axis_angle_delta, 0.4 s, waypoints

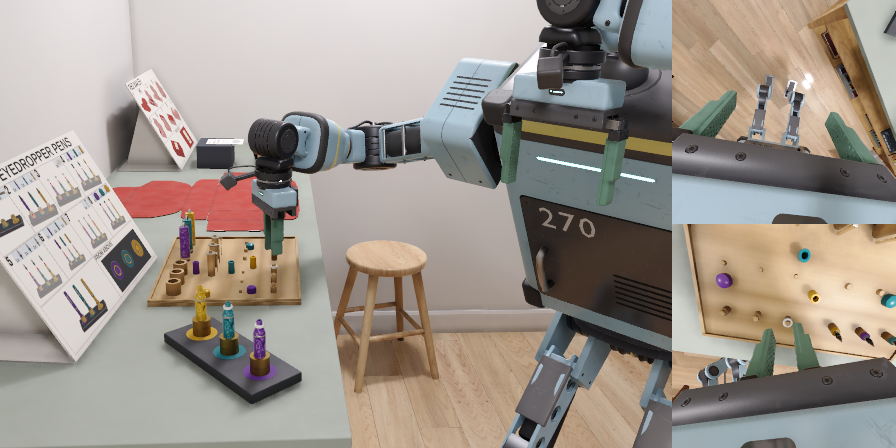R 299 -543 67, 1 0 -100, -31 -95 -1, 23. L 363 41 326, 0 0 -100, 0 -100 0, 110. Base. Camera 1083 393 526, -68 -66 -32, -71 71 2

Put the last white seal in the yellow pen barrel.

right position: -0.4 -0.4 -3.5; rotation: -0.71 0.71 -0.04 0.5
left position: 0.1 0.0 0.0
base: 0.0 0.0 0.0
